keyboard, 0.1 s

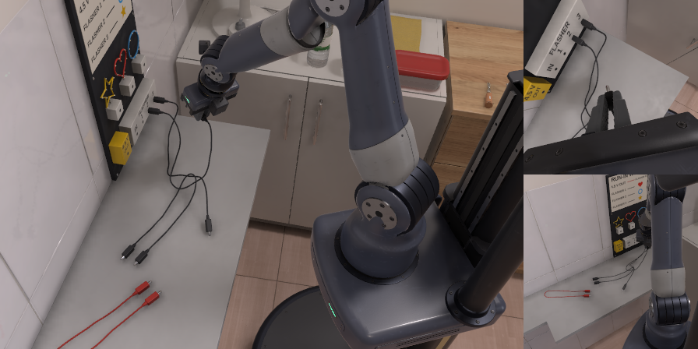R -100 830 888, -25 91 32, 81 1 59, 11. Base. Camera 990, 3 76 65, 100 -4 0

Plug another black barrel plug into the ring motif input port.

> a8 r6 w13 q6 x11
